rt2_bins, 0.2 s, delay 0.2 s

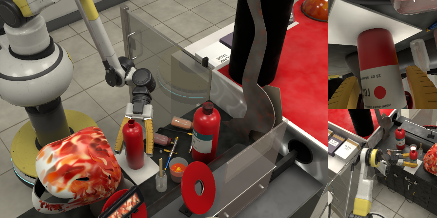R 51 -666 78, -67 -64 -38, 69 -72 0, 82. Camera -337 -1328 1050, 43 55 -71, 78 -63 -2

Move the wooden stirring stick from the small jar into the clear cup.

0 132 131 136 128 126 126 67
